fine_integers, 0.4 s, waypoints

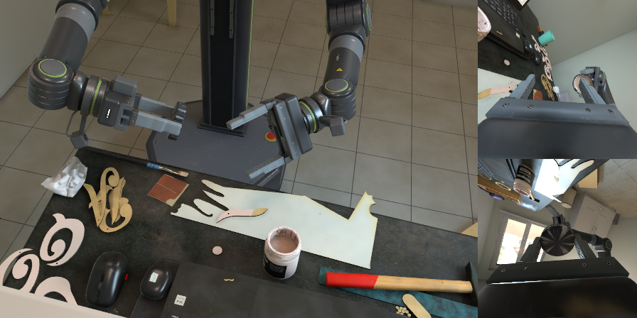R 606 90 197, -20 92 -33, -86 -33 -40, 66. L 601 218 155, 70 -71 -12, -30 -44 85, 90. Camera 1180 330 783, -65 -14 -74, -24 97 3
60649,9032,19693,-18064,9001,8906,6555,60131,21751,15501,17819,2070,9733,8968

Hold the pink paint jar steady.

61185,8449,19837,-21109,7472,7719,5559,61382,25274,13101,19533,819,12164,8968
